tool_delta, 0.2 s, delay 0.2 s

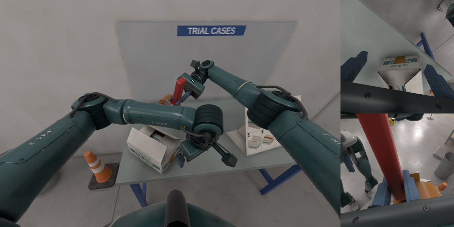R 20 247 399, -70 42 -58, -71 -33 62, 22. L 87 376 232, 1 98 20, -85 11 -51, 107. Base. Camera 611, 0 62 79, 100 0 0

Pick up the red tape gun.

R538540512483515523478 L532486494495495531500 B500500500
